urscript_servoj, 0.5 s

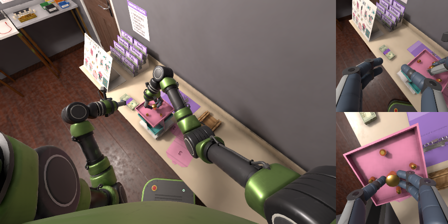R joints -29 33 70 40 -103 95, 552 120 248, 1 -1 -100, 55 -84 2, 21, tips 0 -20 145, 12 18 146, -12 18 146. L joints 28 -8 134 54 -97 71, 495 299 358, 70 6 -71, 9 -100 0, 39, tips 0 29 146, 12 -28 147, -12 -28 147. Torso joints 762. Base. Camera 100 7 971, 50 4 -87, 7 -100 0
servoj([-0.5110, 0.5800, 1.2249, 0.6995, -1.7899, 1.6635]) # right
rq_move(213) # right
set_thumb([0.000, -0.020, 0.145]) # right
set_index([0.012, 0.018, 0.146]) # right
set_middle([-0.012, 0.018, 0.146]) # right
servoj([0.4946, -0.1438, 2.3424, 0.9463, -1.6930, 1.2460]) # left
rq_move(176) # left
set_thumb([0.000, 0.029, 0.146]) # left
set_index([0.012, -0.028, 0.147]) # left
set_middle([-0.012, -0.028, 0.147]) # left
set_torso([0.762])
set_base([0.000, 0.000, 0.0000])

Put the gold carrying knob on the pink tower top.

servoj([-0.5107, 0.5802, 1.2148, 0.6982, -1.7827, 1.6573]) # right
rq_move(243) # right
set_thumb([0.000, -0.007, 0.141]) # right
set_index([0.012, 0.008, 0.142]) # right
set_middle([-0.012, 0.009, 0.143]) # right
set_thumb([0.000, 0.028, 0.146]) # left
set_index([0.012, -0.027, 0.146]) # left
set_middle([-0.012, -0.027, 0.147]) # left
